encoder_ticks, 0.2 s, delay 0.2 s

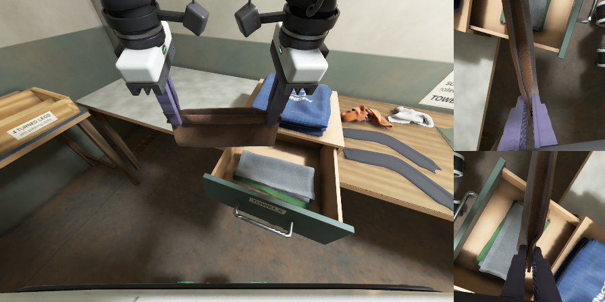R joints 129 30 -106 102 -67 83 -23, 454 -108 1111, 20 0 -98, 98 2 20, 10. L joints 130 32 -106 104 113 -85 -21, 451 122 1112, 20 1 -98, -98 -2 -20, 10. Torso joints 366. Base. Head 0 49. Camera 148 0 1332, 66 0 -75, 0 -100 0
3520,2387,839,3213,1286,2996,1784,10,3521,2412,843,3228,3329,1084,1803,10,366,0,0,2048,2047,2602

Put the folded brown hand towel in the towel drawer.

3521,2386,838,3212,1287,2998,1787,7,3522,2414,843,3230,3329,1085,1801,6,366,0,0,1929,2048,2602
